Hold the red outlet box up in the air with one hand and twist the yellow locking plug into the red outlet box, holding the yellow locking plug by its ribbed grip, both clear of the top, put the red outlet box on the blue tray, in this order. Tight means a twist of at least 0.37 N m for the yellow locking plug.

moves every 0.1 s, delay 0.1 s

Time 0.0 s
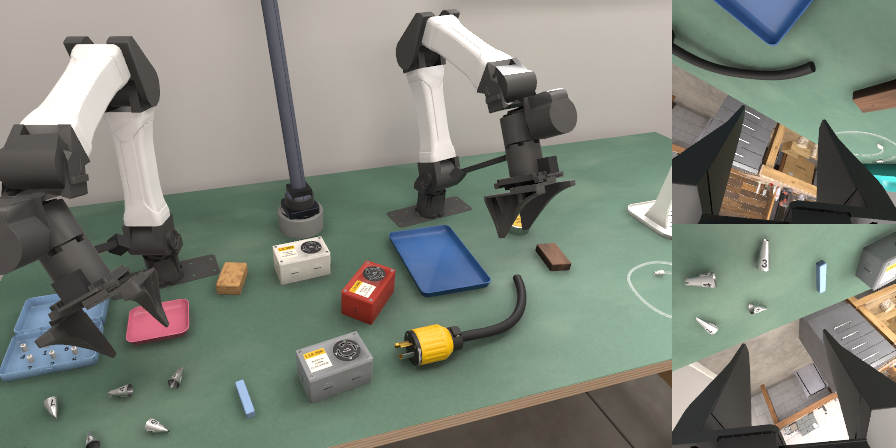C533 R436618358546584470588463531075 L581620423520583448580517558075

hold
R502500502500498500500 L499500497500502500500
R506500506499494501500 L496499493499506499500
R514500511498488502500 L493499487498513498500
R522500517496481503500 L488498480497520498500
R529501523495475505500 L483498475497527497500
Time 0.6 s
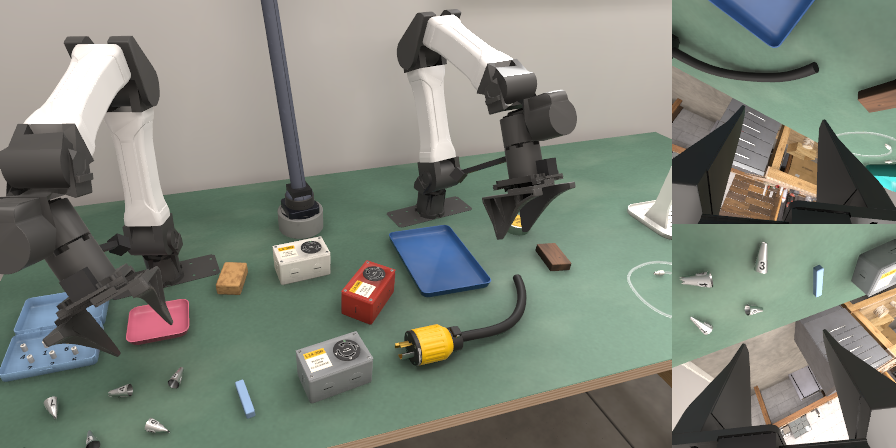C533 R439618359547584473585464538075 L580620421517583447584516552075

R535501527495470506500 L478497472496532496500
R539501529494466506500 L476498470495535496500
R537501528494466506500 L476499470494535496500
R537500528494466506500 L475499470495536496500
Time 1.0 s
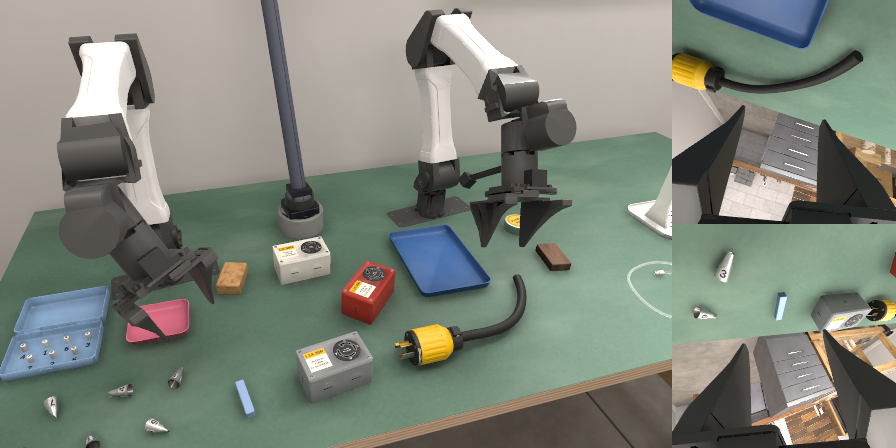C533 R452619368551585485566473570075 L572620412497581441598514514075

R538499527494466506500 L474498471495536496500
R541499525493466506500 L474498471495536496500
R542500525493466506500 L475499473496536496500
R541501525493466506500 L475500474497536496500
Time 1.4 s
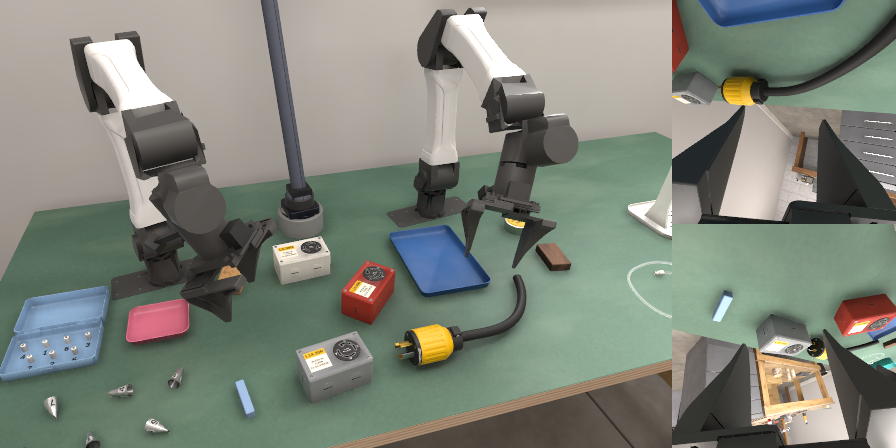C533 R467619379548588501528483594075 L563620401474578443594507467075

R539502525493466506500 L475501476497535496500
R536502523494468505500 L475502477497535497500
R532501522495471505500 L475502476497536497500
R525501518496478504500 L477501477497533497500
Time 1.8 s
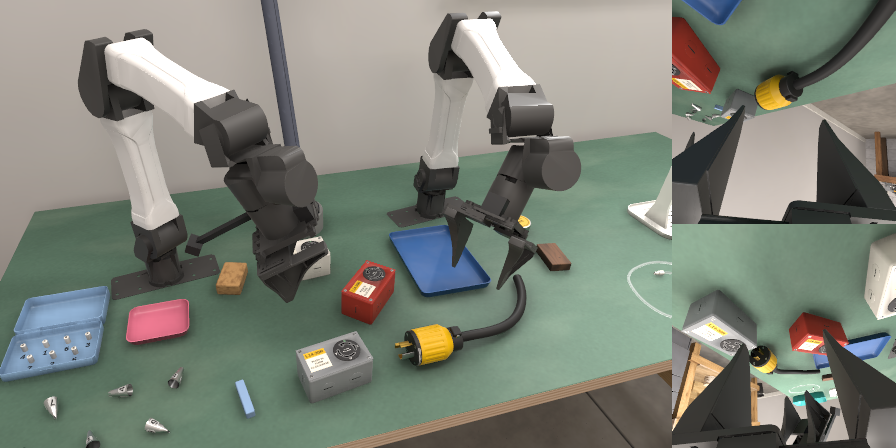C533 R482619389539591513484493598075 L554621391454578456569500427075

R517501512497485503500 L479501481497529497500
R510501507498491502500 L483502486498523498500
L487502489499517499500
L492502494500510500500
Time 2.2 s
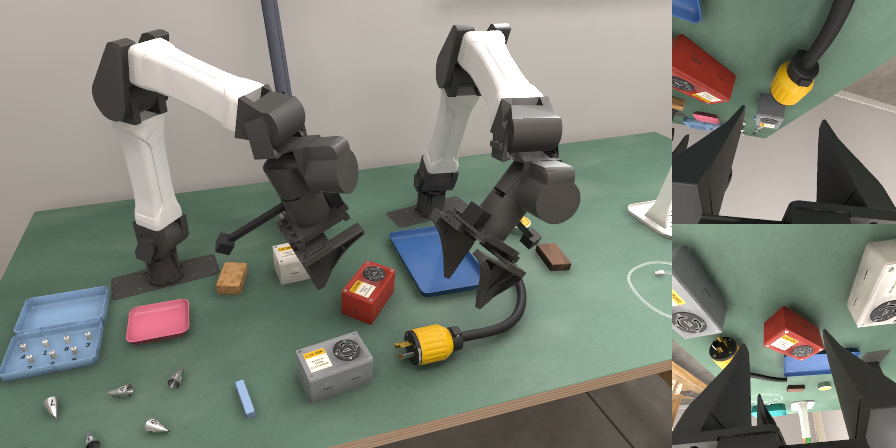C533 R490620395532593517462496593075 L547621384444578473536494407075

L495501497
hold
hold
L497502498
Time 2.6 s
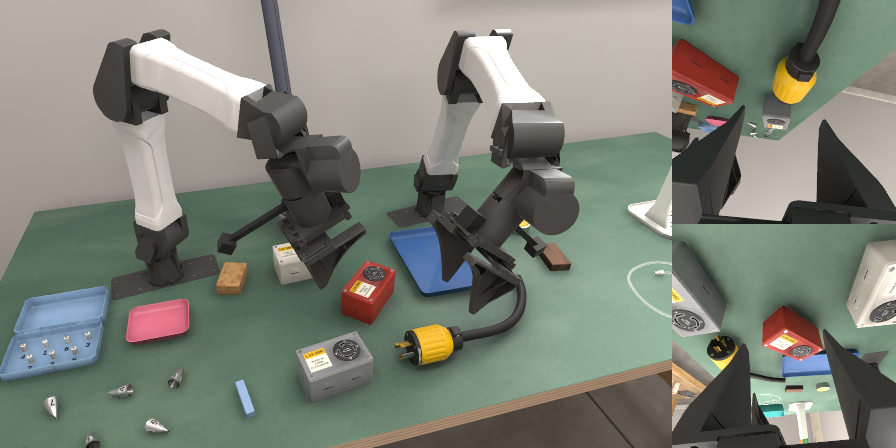C533 R490620395532593517462496592075 L546621382443579477528493404075

L495510496500502500500
L493519493499503499500
L490530490497504499500
L487537489497504499500
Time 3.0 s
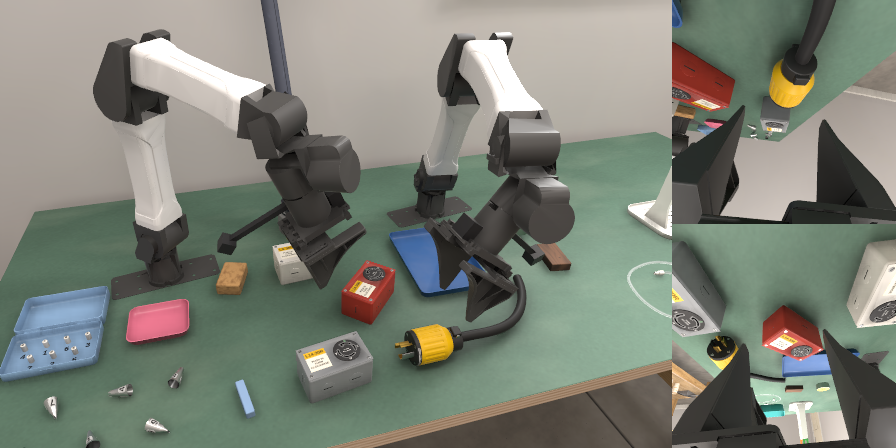C533 R490620395532593517462496592075 L544625380443579477526491404075

L485540491
L485538494
L486534497
L488529499
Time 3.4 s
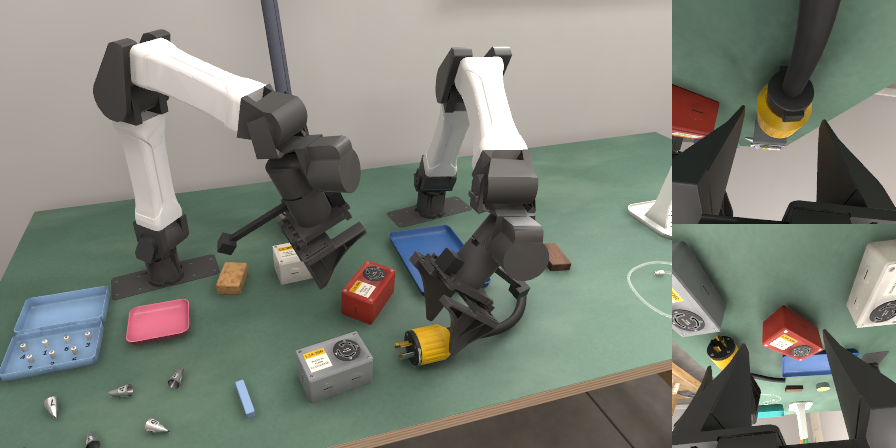C533 R490620395532593517462496592075 L539637376442578476523488404075

L490523500
L493518500
hold
hold
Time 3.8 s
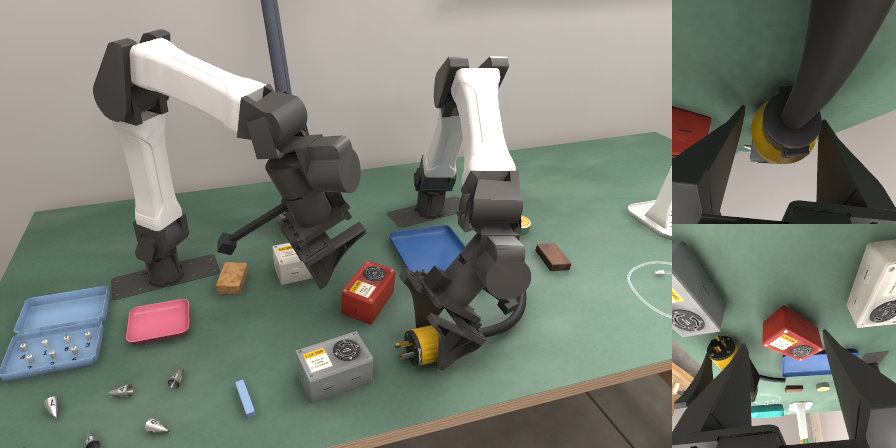C533 R490620395532593517462496592075 L535643375442578476523488404075

hold
L499507502502500499460
L499507502502500499460
L500506502502500500460
L500505502502500500490
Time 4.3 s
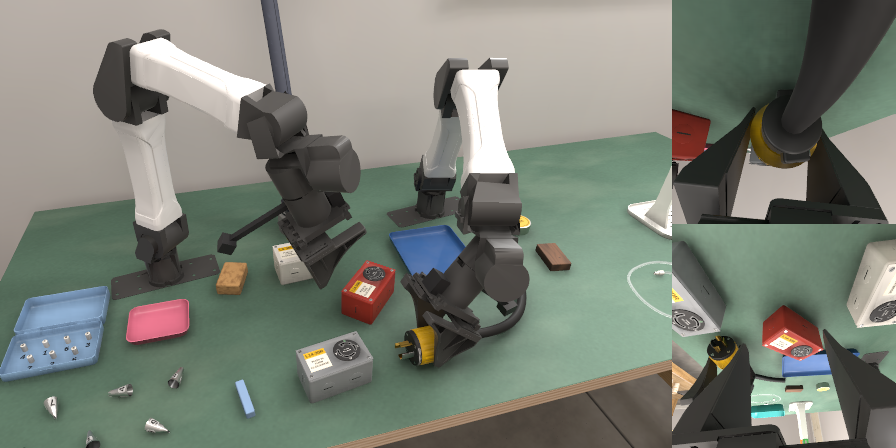C533 R490620395532593517462496592075 L535644375442578477523488403054

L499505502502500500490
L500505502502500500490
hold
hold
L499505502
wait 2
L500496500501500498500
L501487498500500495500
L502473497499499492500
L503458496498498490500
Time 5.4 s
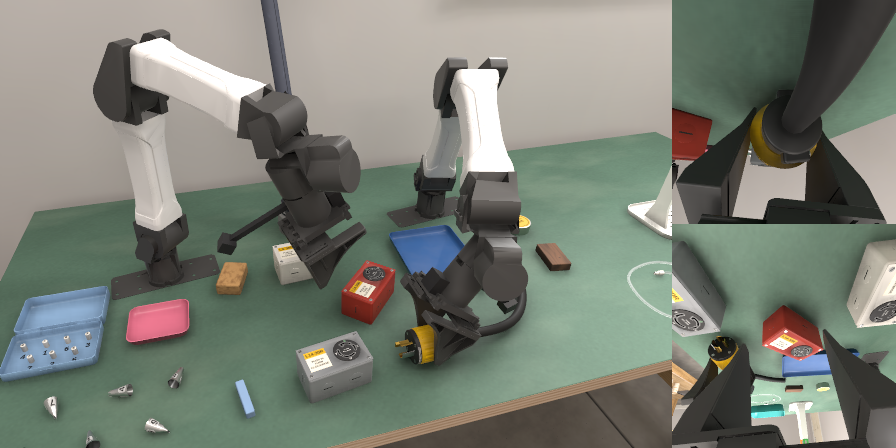C533 R490620395532593517462496592075 L536643376445580478523489403054

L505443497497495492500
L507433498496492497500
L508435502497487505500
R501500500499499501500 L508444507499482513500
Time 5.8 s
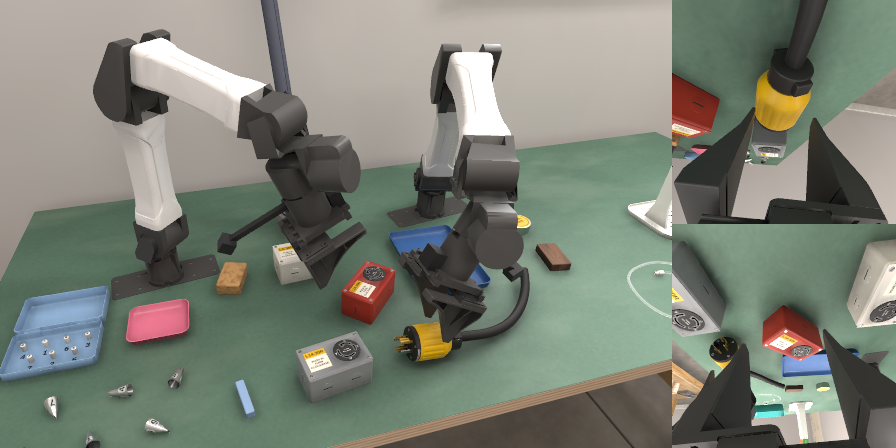C533 R490620395532593517462496592075 L538629376454586477527489405055

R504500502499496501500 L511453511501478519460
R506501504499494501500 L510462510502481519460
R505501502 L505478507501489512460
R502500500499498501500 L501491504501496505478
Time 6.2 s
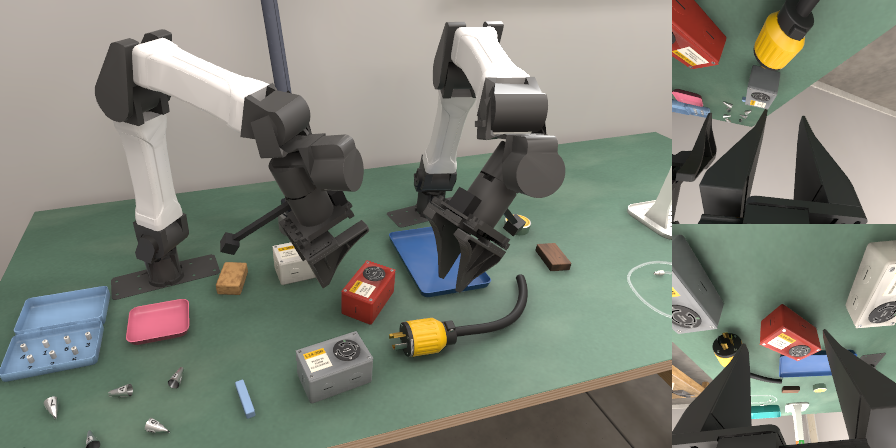C533 R491620396531593518458497591075 L542610379445575464552496415022

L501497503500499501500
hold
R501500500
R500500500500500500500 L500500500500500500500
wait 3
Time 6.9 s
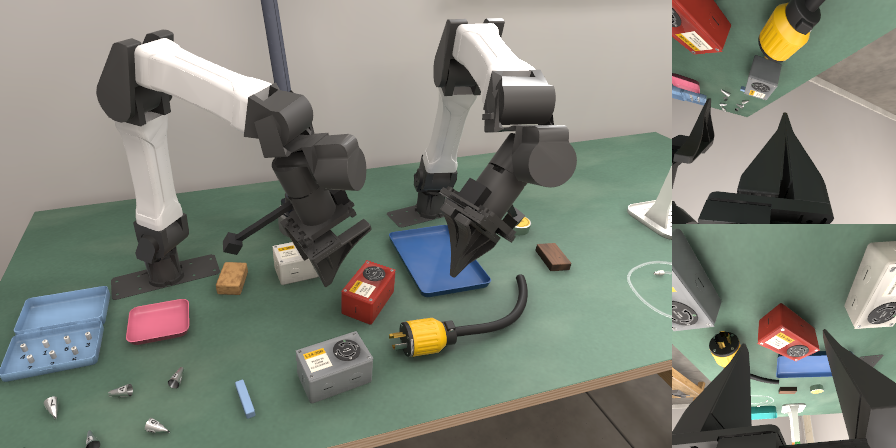C533 R491620396531594518457497590075 L542609379444574462555499416000

hold
L500506503501503498540
L501512505501507496540
L504518508500513492540
L505523510499518489540
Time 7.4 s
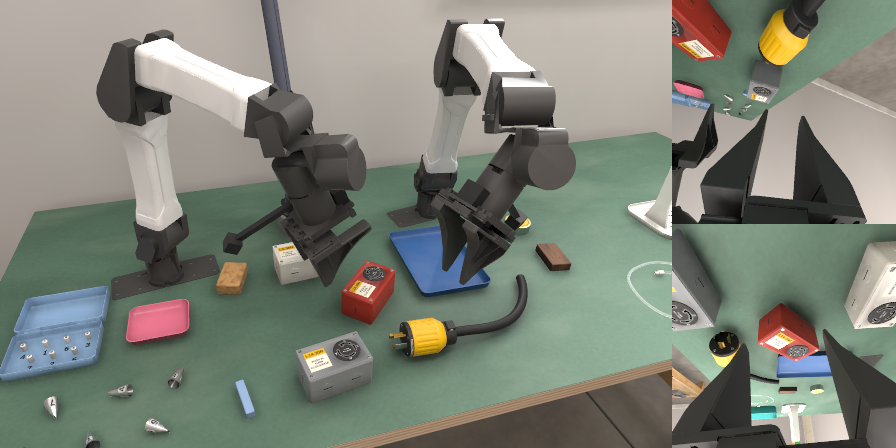C533 R491620396531594518457497590075 L542610380444575465549496413043

L505525511499521488524
L504525511499521489500
L503521509500517491500
L502515507501511494500
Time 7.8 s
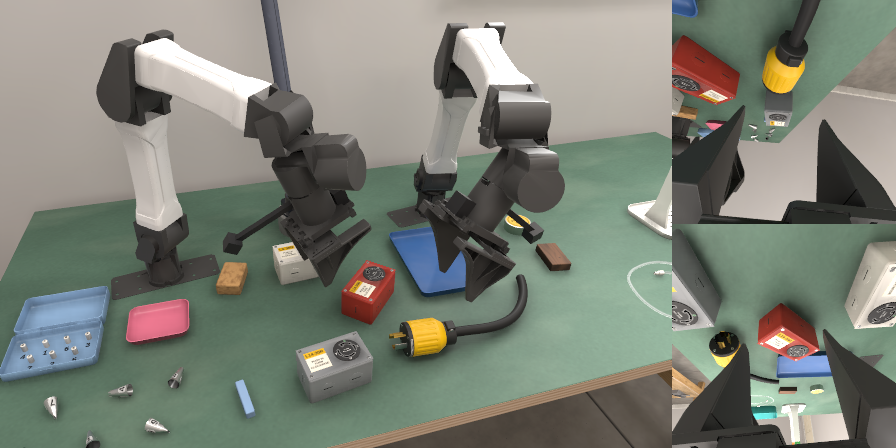C533 R491620396531594518457497590075 L544617383448582476524487404075

L501510504501506497500
hold
hold
L499506502502501499500
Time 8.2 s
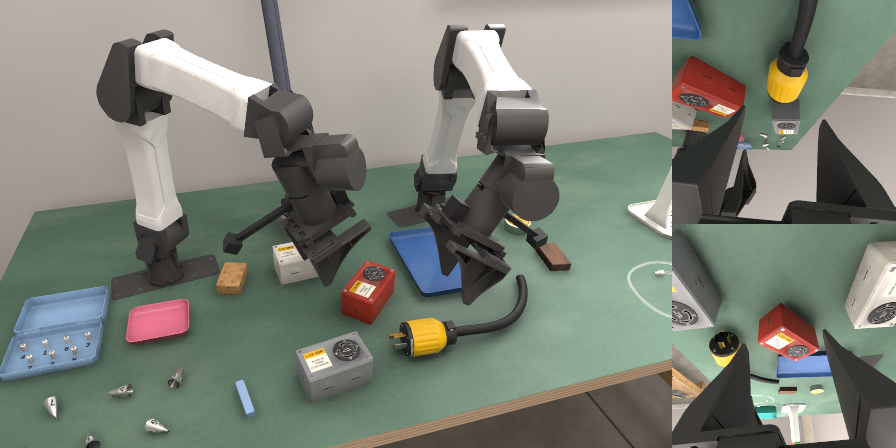C533 R491620396531594518457497590075 L545619384449584479517486402075

hold
L497510500501500499500
L495515497500500499500
L490524495499500499500
L487530493498501499500
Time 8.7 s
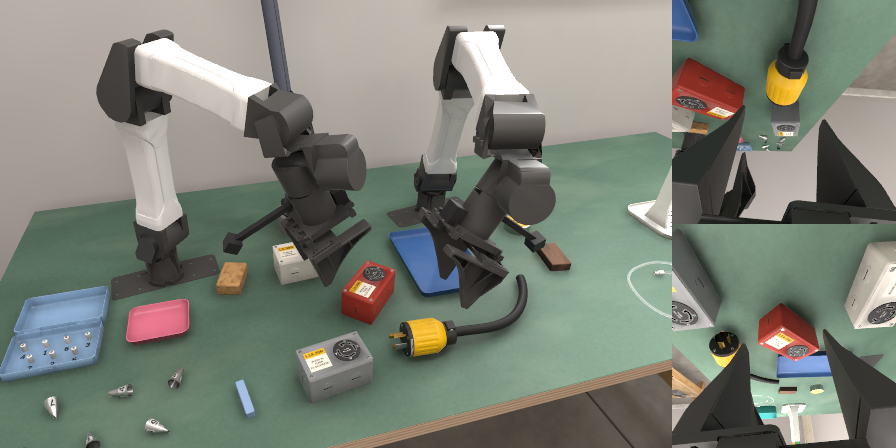C533 R491620396531594518457497590075 L544621383450584479517485403075

L486534493
L487534494500500499500
L489533496
L490531497501500499500
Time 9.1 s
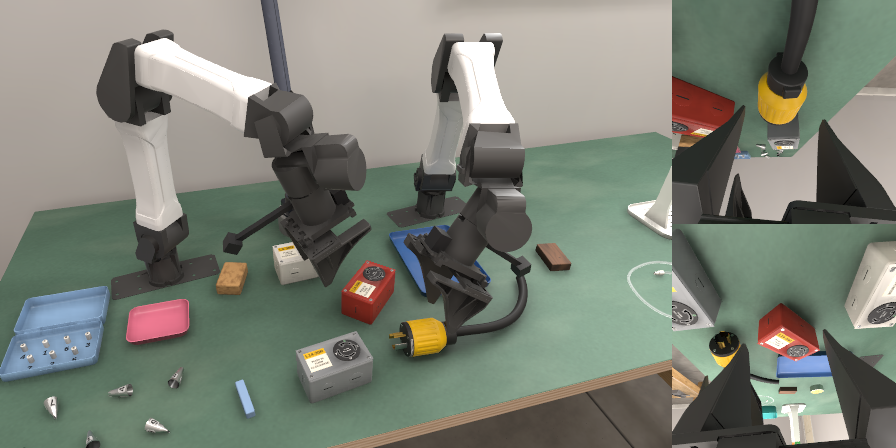C533 R491620396531594518457497590075 L539631380450583476516482403075

L491528499
L492525500
L494520501502500499500
L497515501
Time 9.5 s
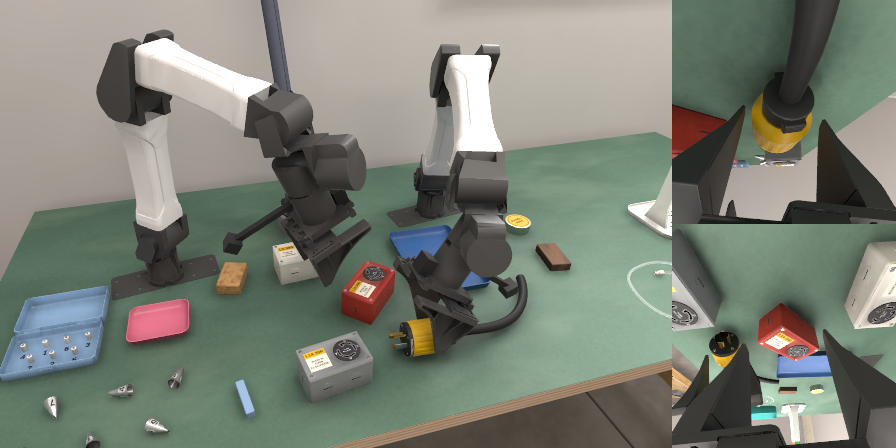C533 R491620396531594518457497590075 L535640379450584476515481403075

L498511502
hold
hold
L499506502502500499460
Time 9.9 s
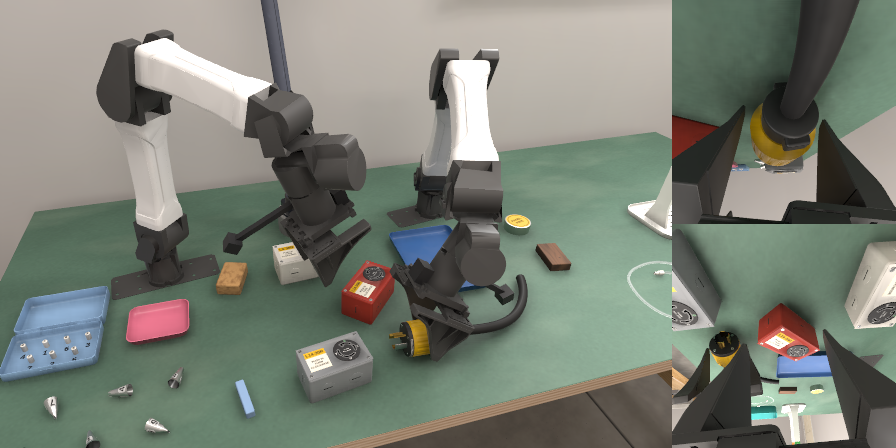C533 R491620396531594518457497590075 L534643379451584477515482403075

L499506502502499499460
L500506501502499499460
L500505501501500500460
L500505501501500500490
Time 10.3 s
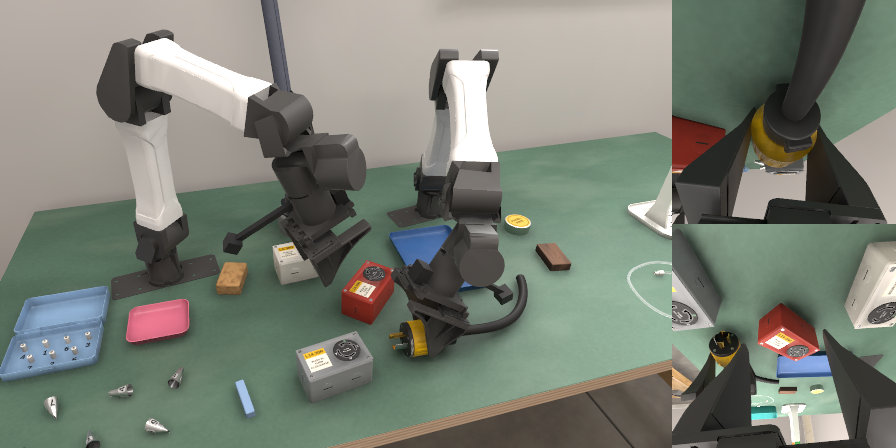C533 R491620396531594518457497590075 L534643379451584477515482403054

L499505501501500500490
L499505501501500500490
hold
L499505501
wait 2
L500497498500500498500
L501488496499500495500
L503475495498500491500
L504461494497499490500
L508448495496495492500
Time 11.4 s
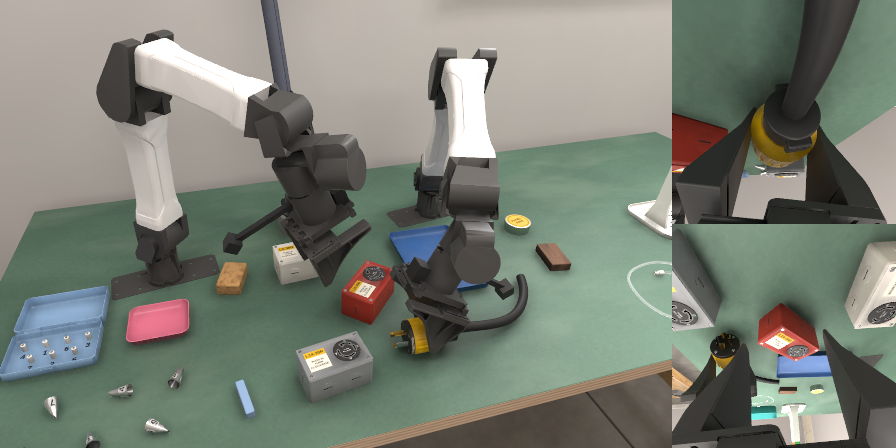C533 R491620396531594518457497590075 L535641379456587479514483402054

L511440497494491496500
L513440500494487504500
R501500500 L515444503495483512500
R504501502499496501500 L519450505496479518500
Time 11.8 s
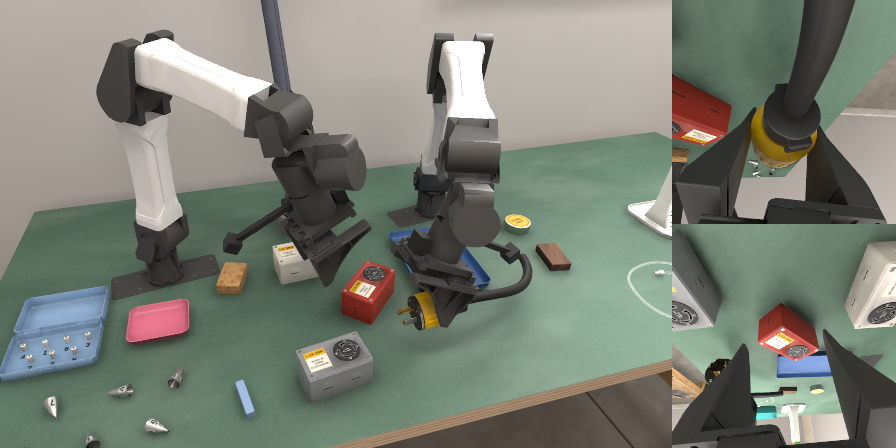C533 R491620396531594518457497590075 L539627381463590475523483404054

R509502504498492502500 L519453506495478521500
R517501509497486503500 L517454508495478522500
R524500514496480503500 L515455510496478523500
R531500519495474504500 L515455509495478524500
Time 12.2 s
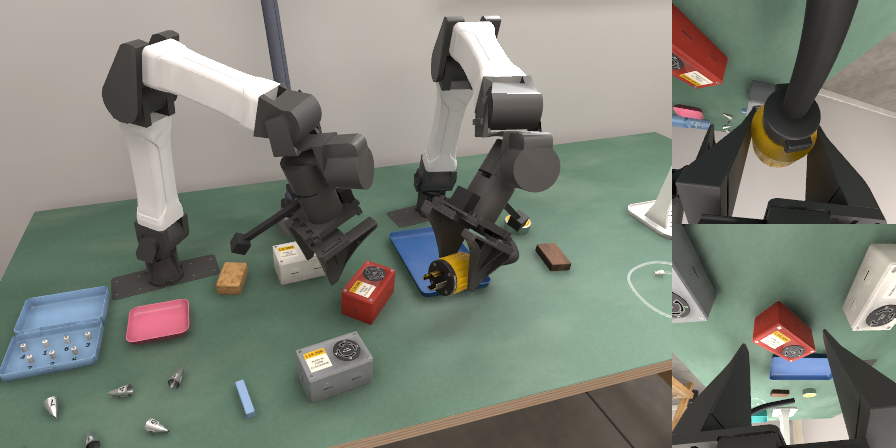C533 R494620398527594519449498586075 L546612383451578461552490415054

R534501522494470505500 L516454507495479524500
R533501521494471505500 L516453507494479524500
R527501519495475504500 L515452507494479524500
R519502515496482503500 L515452510495479524500
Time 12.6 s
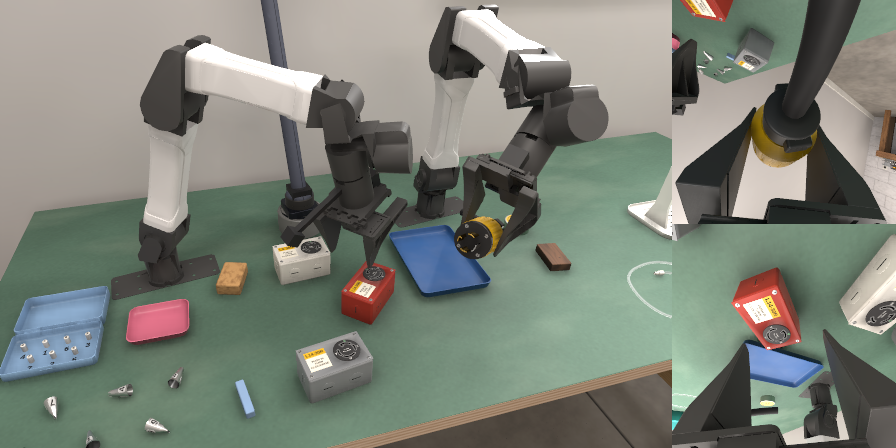C533 R506620406515597519421500562075 L553598387444560443576509435054

R513502510498488503500 L515452510495480523500
R507502505499494502500 L516453510495480523500
R504502502499497501500 L516453510494480523500
L516452511494480523500
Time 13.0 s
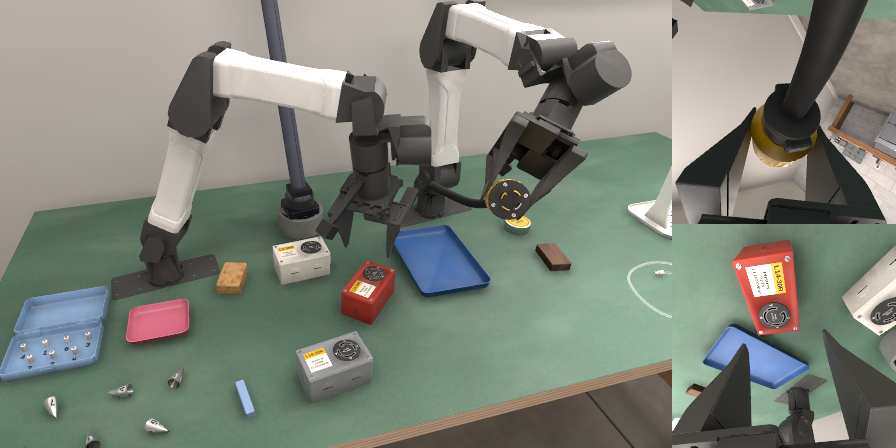C533 R512620410510598519412500547075 L560584391449543425586532460054

L515452511495481523500
L515453511495481523500
L516454511494480522500
L514456511494481520500
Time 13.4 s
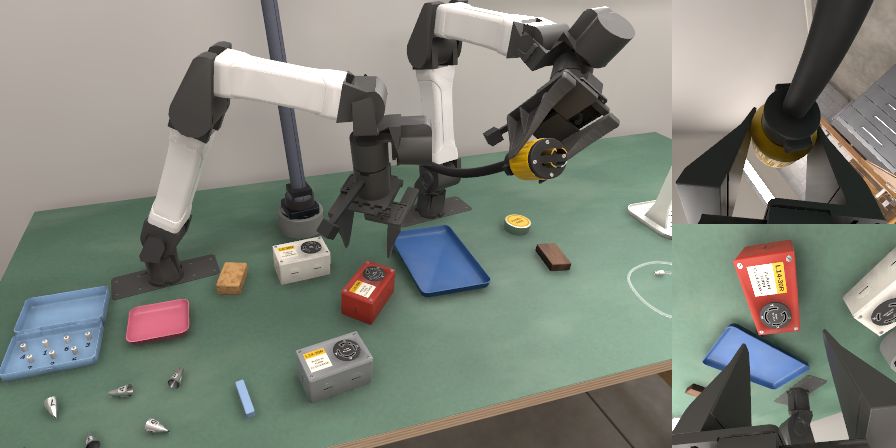C533 R512620410510598518412500547075 L568571394463528411581557484054

L512459509494484517500
L508463507494489512500
L505468505493493507500
L502474503494496503500
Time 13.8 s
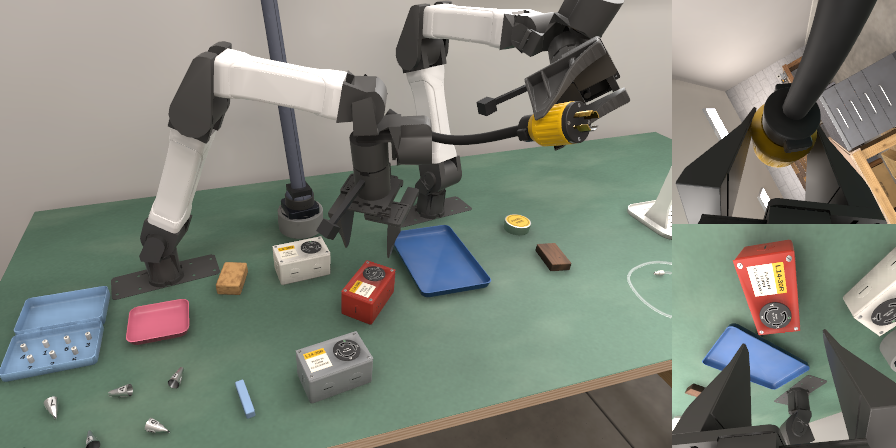C533 R512620410510598518412500547075 L573560397479518404567574500054

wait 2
L498480503
hold
R502504500500500501500
R506509498501503501500
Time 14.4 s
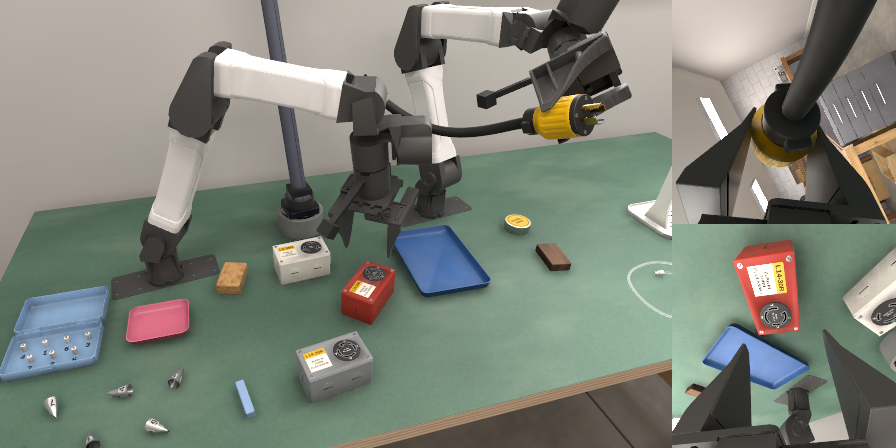C533 R512620410510598518412500547075 L574558397482517403564576501054

R509517498501505501500
R509527501502505502500
R506533503502504503500
R502536504501503503500
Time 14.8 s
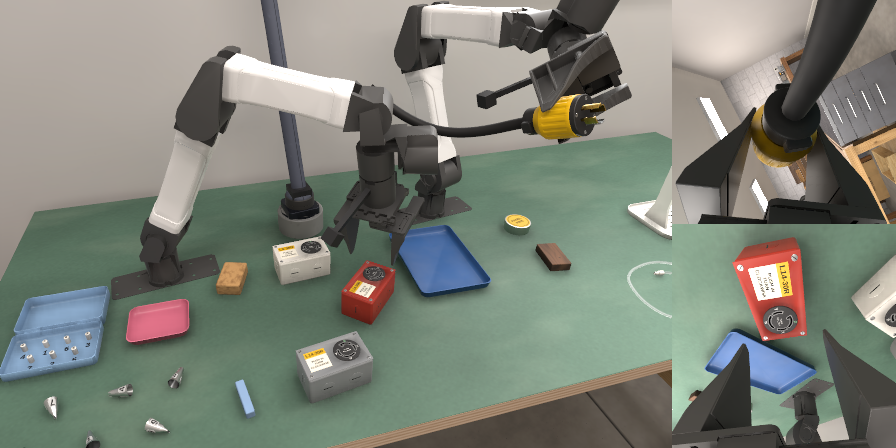C533 R514625410509598519414499551075 L574558397482517403564576501054

R500534503
R500530503
R500525503500500502500
R500520503
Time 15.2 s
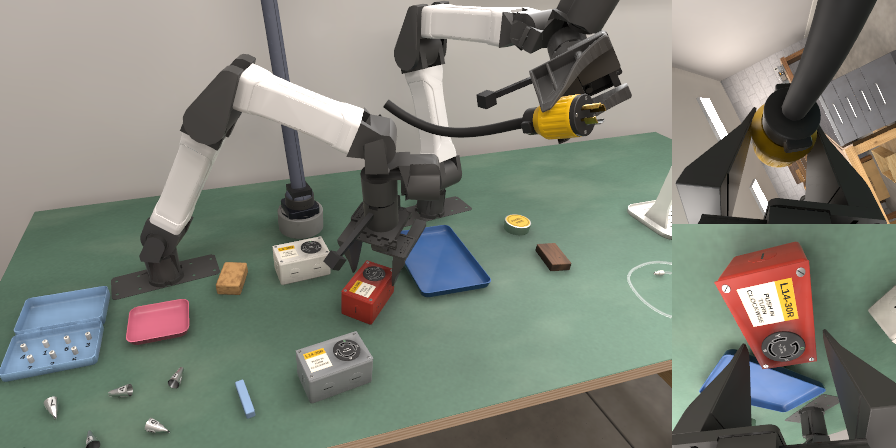C533 R515636411509598519415497553075 L574558397482517403564576501054

R499515503
hold
R498507501
R498507500499500502460
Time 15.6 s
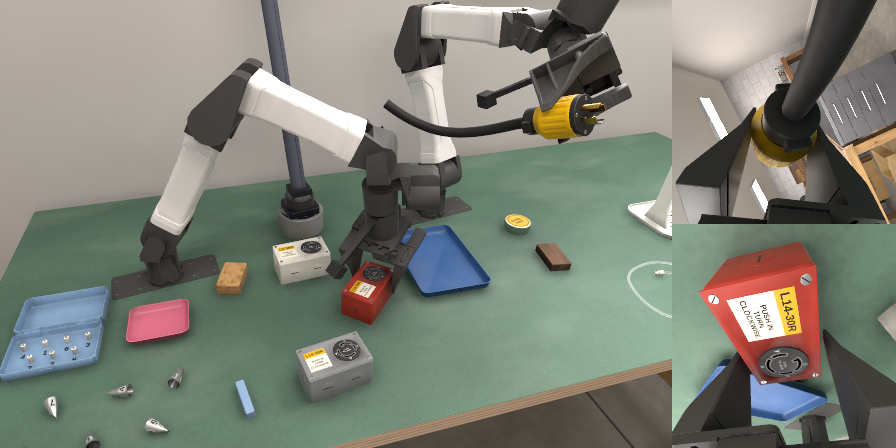C533 R516640412508598519415497553075 L574558397482517403564576501054

R498507500499500502460
R499506501500500501460
R499506501500500501490
R498506501500500501490
R498506501500500501490
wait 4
R500497501
R501488501499502500500
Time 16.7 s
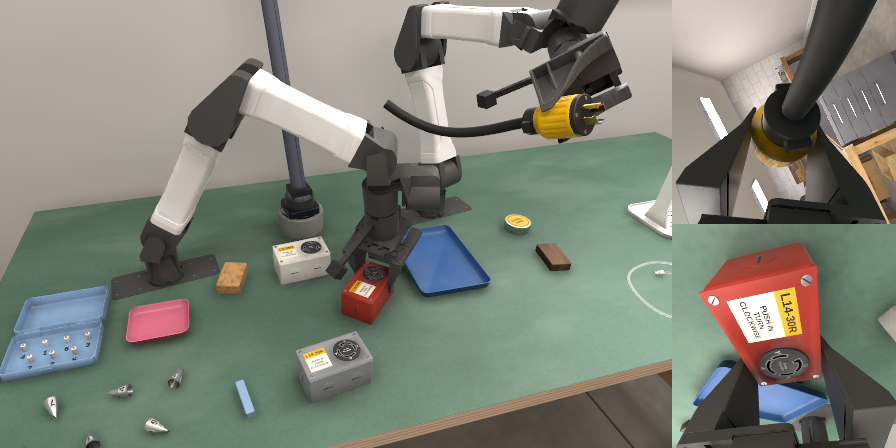C533 R516641412508598519415497553060 L574558397482517403564576501054

R503479500499509498500
R508474499498518496500
R511476498497528495500
R512480496497535495500
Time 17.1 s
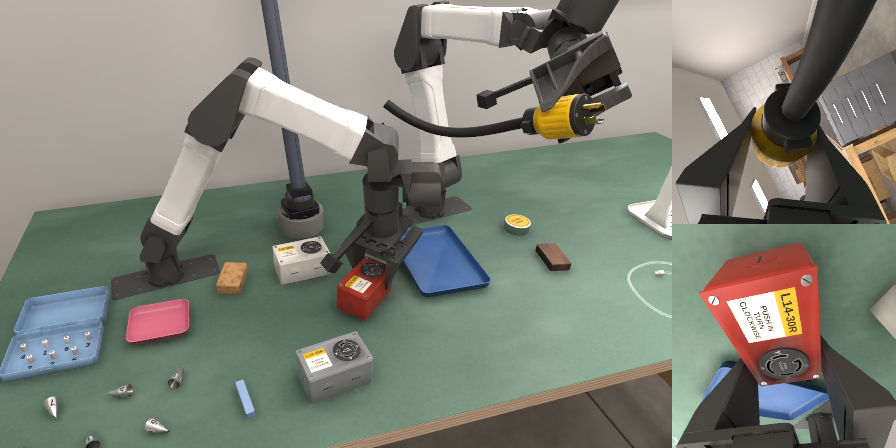C533 R515638412508598518422495562060 L574558397482517403564576501054

R511487496497538496500
R511490496497539496500
R510491495498540497500
R509491495498540497500
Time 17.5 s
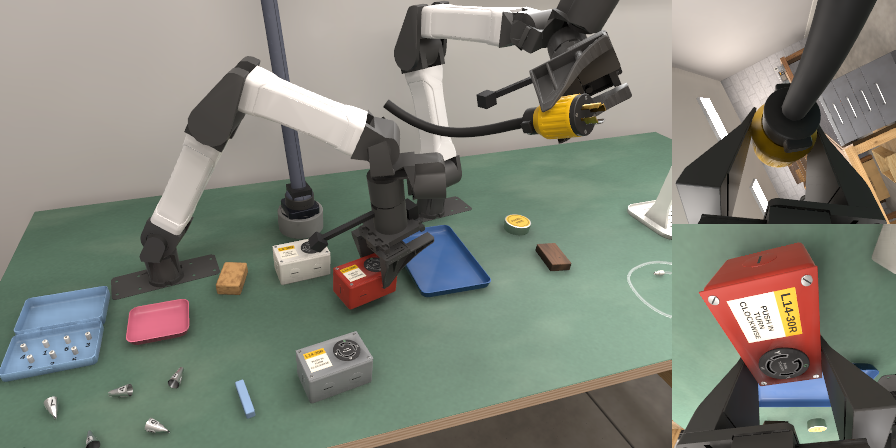C533 R517636412515598510461497592060 L574558397482517403564576501054

R508492495498540498500
R508494496498539498500
R507494497499540498500
R505493499499539498500
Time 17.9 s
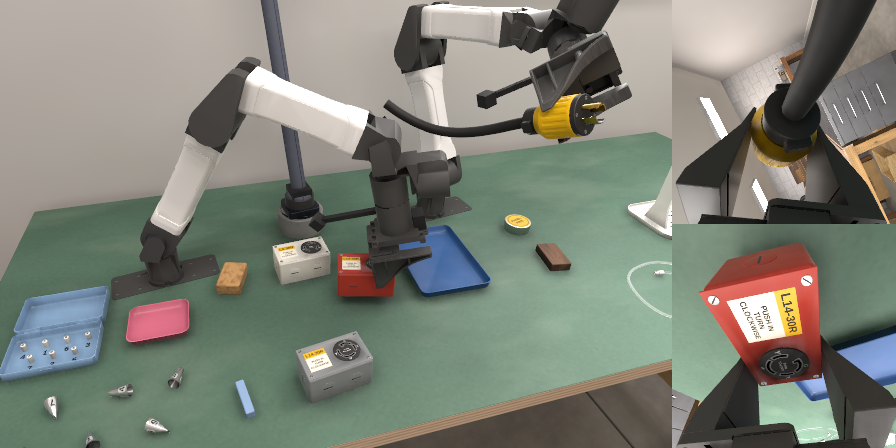C533 R518636412518598499513498599060 L574558397482517403564576501054

R501492501499539499500
R498491503499539499500
R494490504499539499500
R491488505499538499500
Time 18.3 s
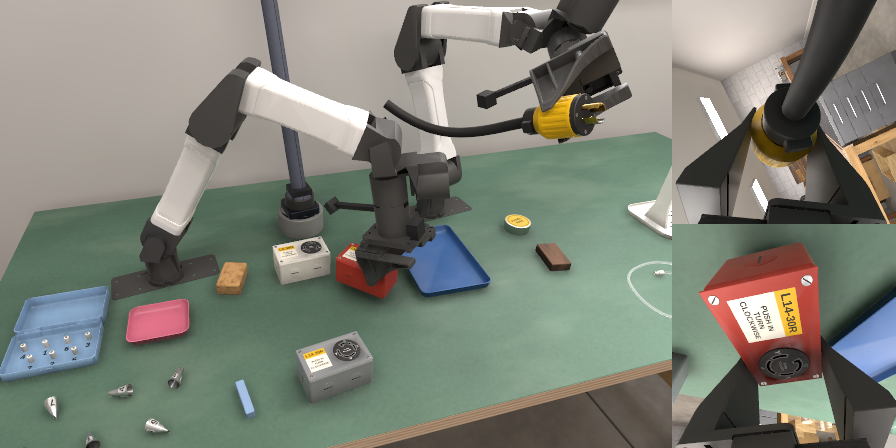C533 R518636413514598490561499579060 L574558397482517403564576501054

R490486507499538499500
R492484508499538497500
R493484507499538497500
R493485506500539497500
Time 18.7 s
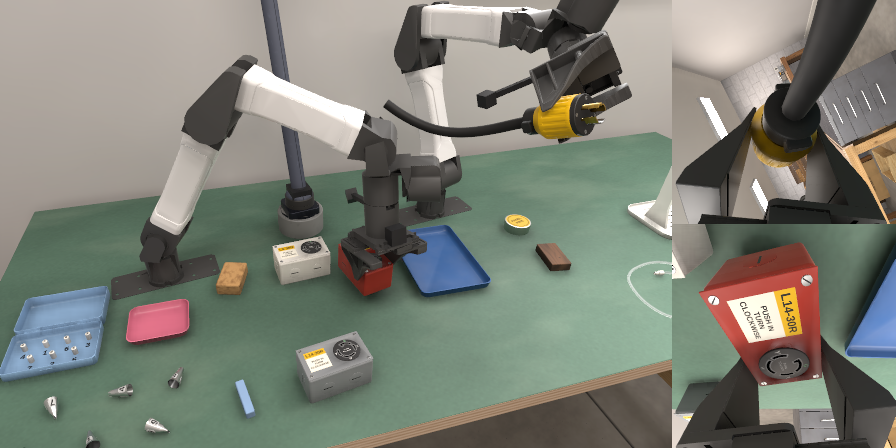C533 R515636415505598483593502538060 L574558397482517403564576501054

R494487506500538497500
R494489506500538497500
R495492507500535498500
R497496507501529498500
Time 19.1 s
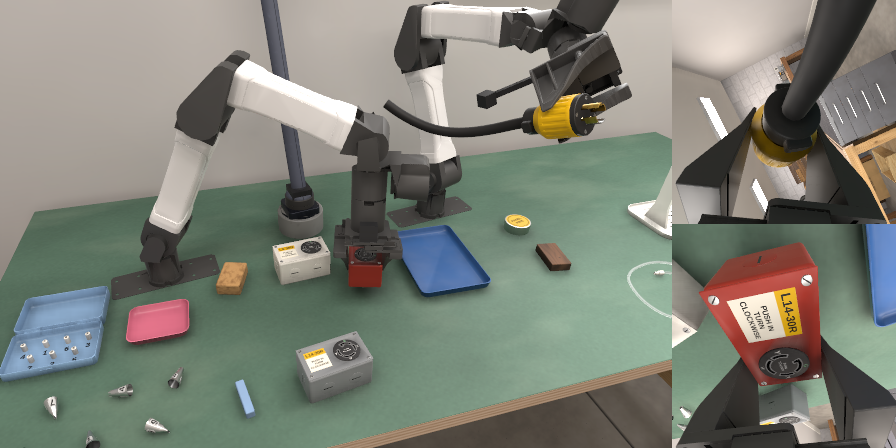C533 R512635416496598482599502485060 L574558397482517403564576501054

R501505506501519498500
R504513504501510498500
R503514501500504499500
R501513500500501500515
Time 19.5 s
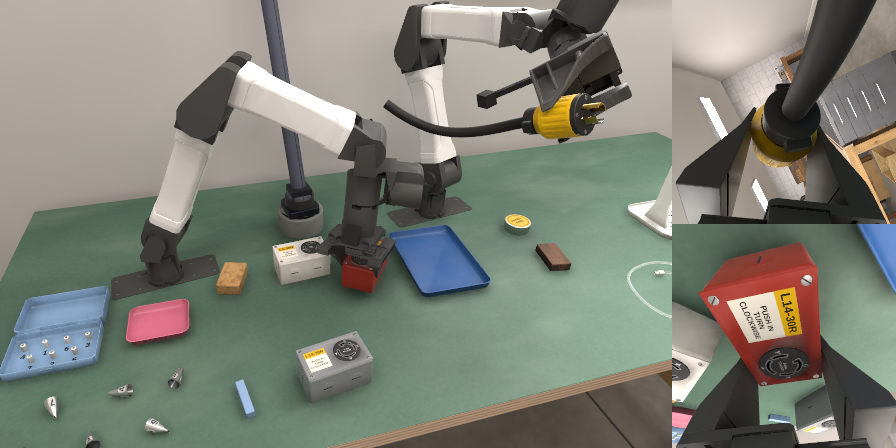C533 R511639417490598483591502458060 L574558397482517403564576501054

R499508501501500501500
R499507502501500501500
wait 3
R498505501501500501500
R499502499504500499500
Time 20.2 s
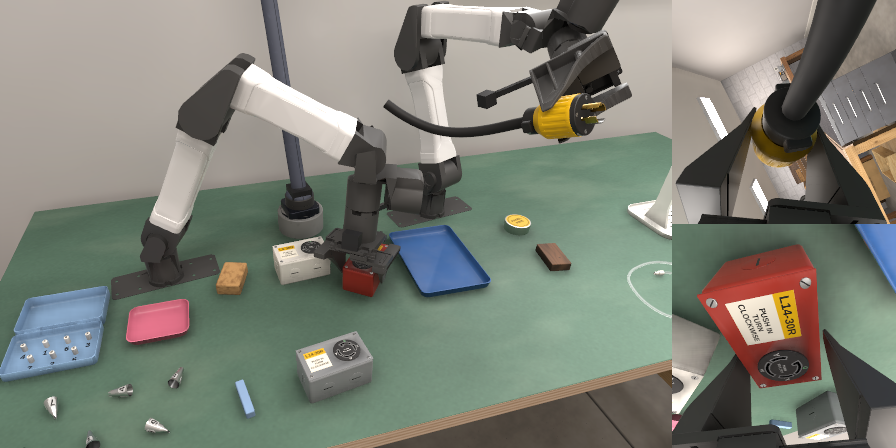C533 R511641417490598483590502457075 L574558397482517403564576501054

R499498499508500496500
R499496498514500493500
R500493498519501490500
R502491498523501487500
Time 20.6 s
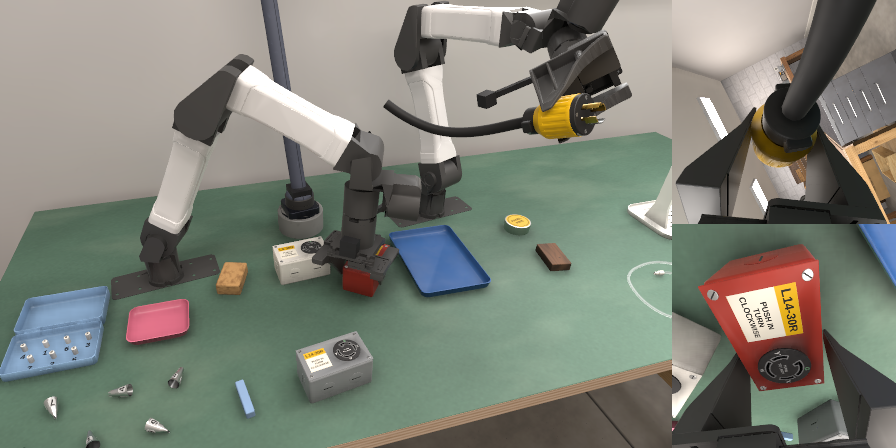C533 R511642417493600493590504457075 L574558397482517403565576501054

R502490499525500486500
R500493500526500487500
R499496500526501488500
R500496499527501488500
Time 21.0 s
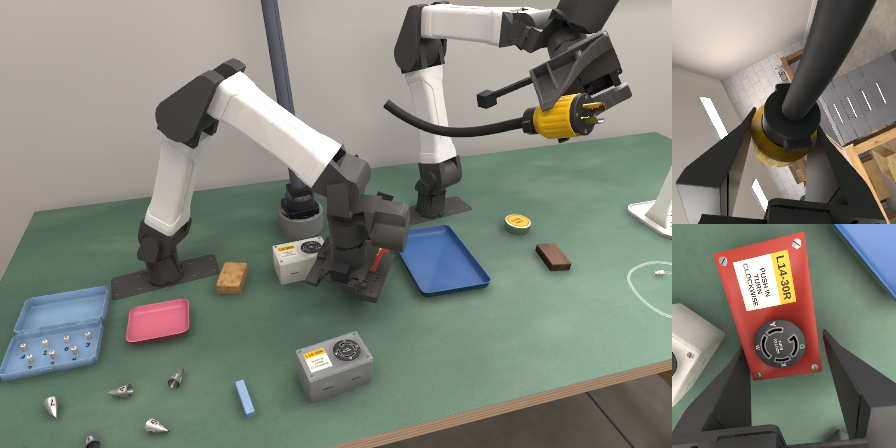C533 R511640416507596527590505457075 L574558397482517403565576501054

R501496499527501488500
R501496498526501489500
R501496497524501490500
R501497496518501492500
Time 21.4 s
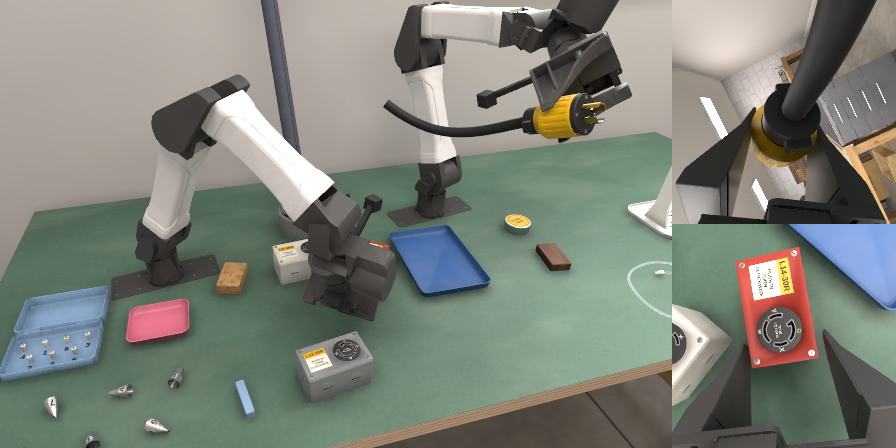C533 R511636416522579558591506458075 L574558397482517403565576501054

R502497496512501494500
R503497497506501496500
hold
hold
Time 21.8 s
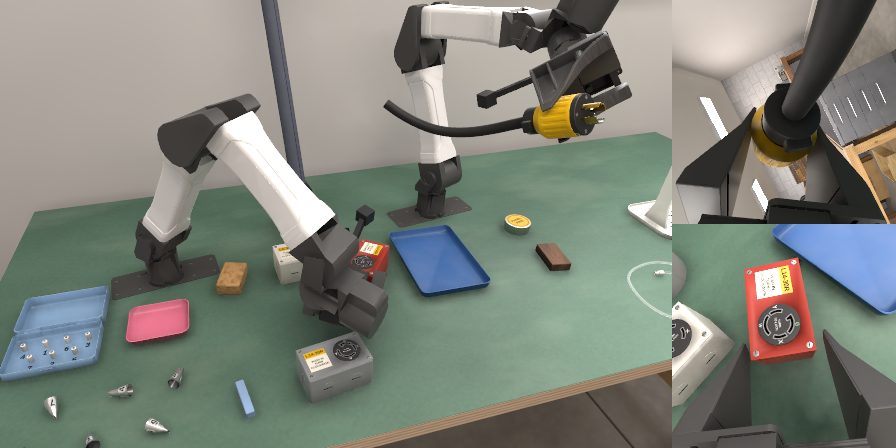C533 R511635415528565570591506458075 L574558397482517403565576501054

hold
R501503502502500500500
R501506506
R502508508502500501500
R502509511
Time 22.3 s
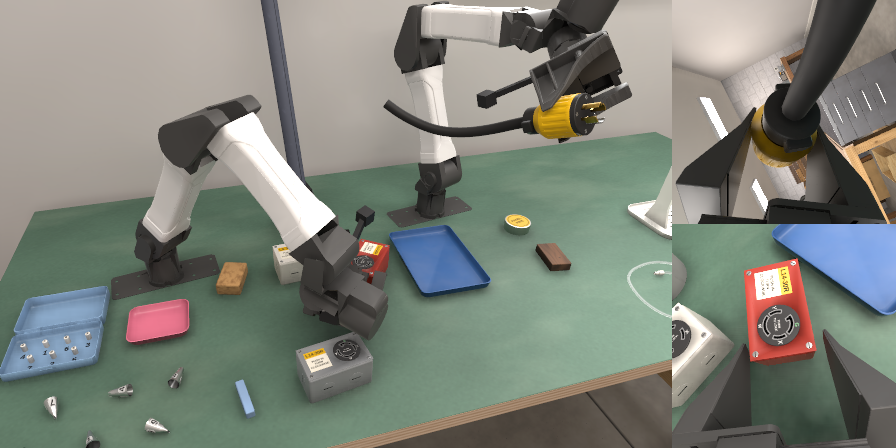C533 R512636416528565571591506459075 L574558397482517403565576501054

R502508510503500502500
R501507508
R500505505
hold
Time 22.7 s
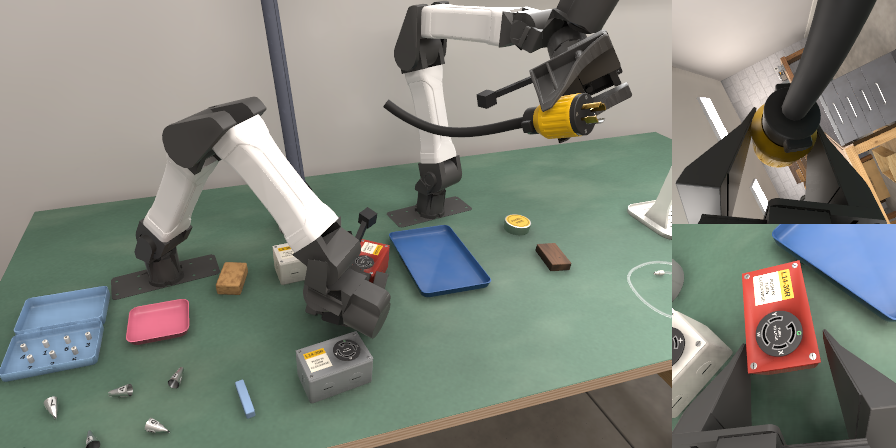C533 R512638419527564572591508459075 L574558397482517403565576501054

hold
R500502503502500501460
R500502503502500500460
R500502502501500500460
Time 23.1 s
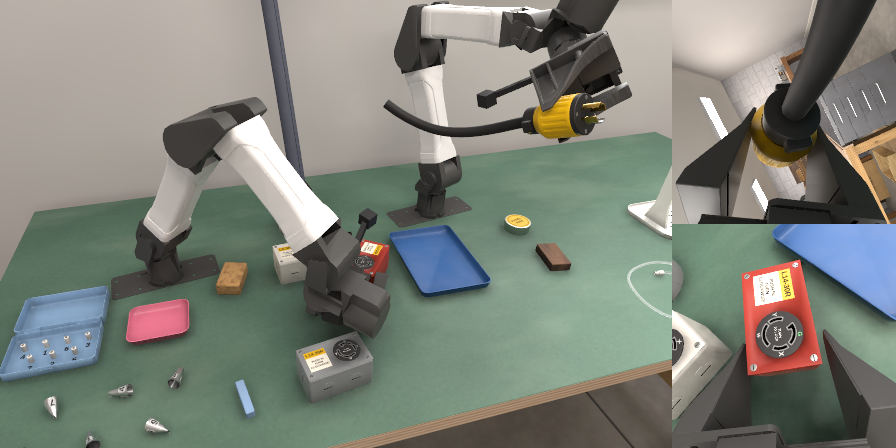C533 R512638419527564572591508459073 L574558397482517403565576501054

R500503502501500501490
R500503502502500501490
R500502502501500501490
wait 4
R501494501502500499500
R503484500503501498500 L497482502
R504470498503501496500 L493487500497501501500
R505455494502502494500 L488493498499502504500
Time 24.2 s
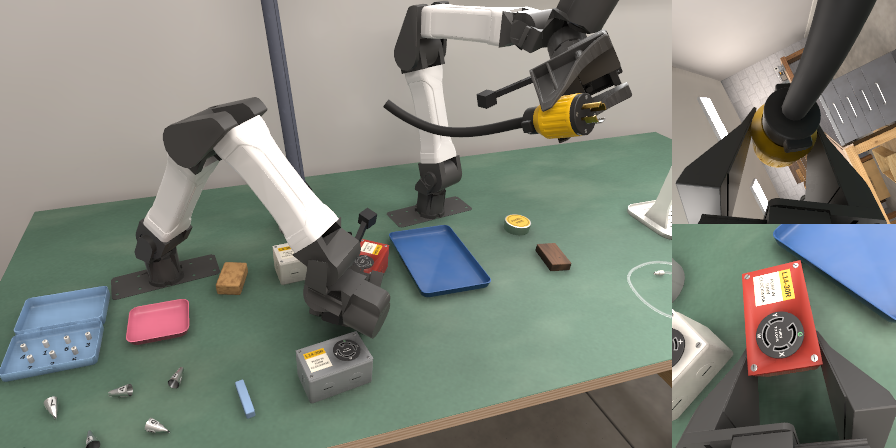C533 R512638419527564572591509459060 L574558397482517403565576501054

R504440488499504492500 L478501495503505509500
R502433482496507490500 L468509492507507513500
R498437477493512488500 L459517489512509517500
R493448473491516488500 L453521488515510519500
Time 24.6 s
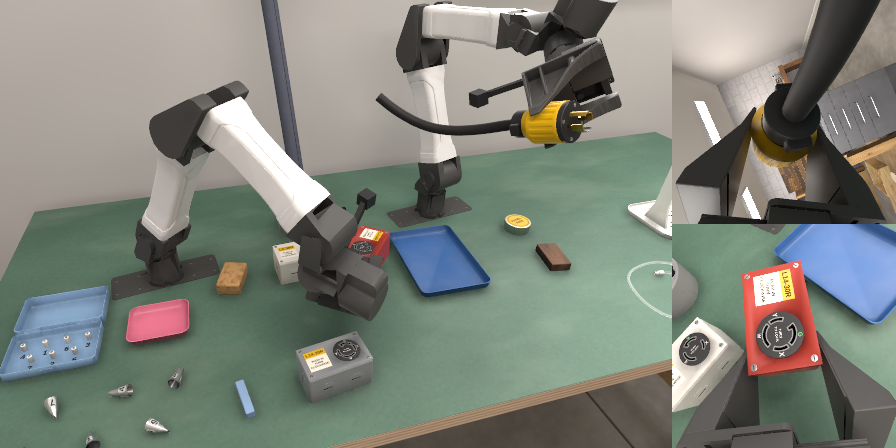C533 R511625415531566569589505455060 L567560396476520405558581503054

R489460469488519488500 L450520488514510520500
R486469467486520488500 L449516488513510519500
R486474464485521486500 L450512489512510519500
R488476461483522485500 L449509489511511519500
